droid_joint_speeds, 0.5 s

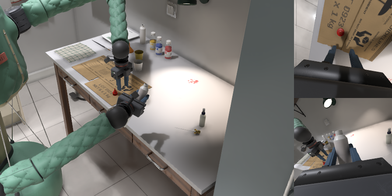R joints 52 44 -51 103 121 -35 140, 827 -72 188, 26 96 -11, 93 -28 -22, 37. L joints 108 43 -118 118 94 -70 44, 674 154 66, 2 0 -100, 46 89 1, 42. Torso joints 529. Camera 1091 -1216 1014, -17 80 -58, 98 21 1

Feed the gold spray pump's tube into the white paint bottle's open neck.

[0.00, 0.01, 0.00, 0.01, 0.00, 0.00, 0.01, 0.70, -0.10, -0.25, 0.09, -0.53, 0.07, -0.01, -1.51, 0.62, -0.002]
